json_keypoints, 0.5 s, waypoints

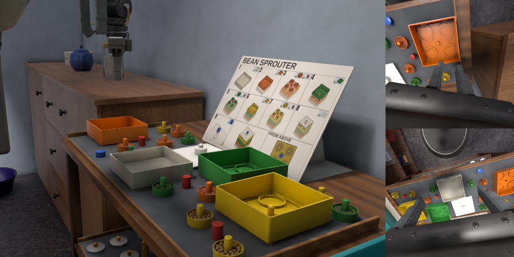R 316 -17 344, 0 0 -100, 0 100 0, 110. L 484 347 201, -1 0 -100, 36 93 0, 25. Camera 99 -833 341, 47 85 -24, 88 -48 1
{"right": {"points": [316.4, -17.3, 464.0, 316.3, -82.2, 343.9, 316.5, 47.8, 344.0]}, "left": {"points": [485.0, 346.1, 320.8, 492.4, 367.7, 200.9, 476.3, 325.5, 200.8]}}

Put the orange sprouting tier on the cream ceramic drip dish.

{"right": {"points": [316.5, -16.7, 464.0, 316.4, -81.7, 344.0, 316.4, 48.3, 344.0]}, "left": {"points": [461.9, 303.9, 202.1, 477.5, 320.7, 82.1, 445.7, 288.6, 82.0]}}
